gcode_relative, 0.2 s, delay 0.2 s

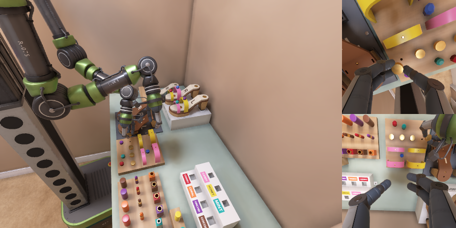R 393 -308 1046, 0 0 -100, 5 100 0, 32, tips 0 -25 146, 12 24 146, -12 24 146. L 297 -170 875, 0 -1 -100, -64 -77 0, 15, tips 0 16 144, 12 -16 146, -12 -17 146. Base. Camera 188 -795 1539, 39 66 -64, 88 -47 5

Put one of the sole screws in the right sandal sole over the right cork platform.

T1 G91 G1 X0.0 Y0.0 Z0.0 A0.0 B0.0 C0.0 S32.9
T2 G91 G1 X11.0 Y47.9 Z2.0 A0.7 B-0.2 C6.4 S0.5
